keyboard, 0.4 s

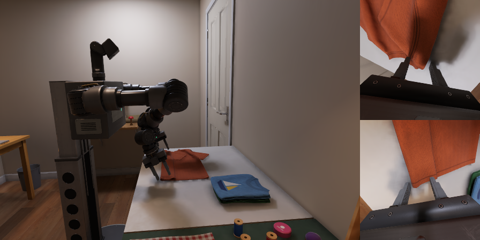R -93 439 910, 38 92 3, 92 -38 7, 50. L -121 444 1301, 38 92 3, -92 39 -7, 50. Base. Camera 468, 0 18 98, 100 2 0

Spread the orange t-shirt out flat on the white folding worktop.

R> a1 r8 k1 j4 L> a1 r11 w1 k1 j5
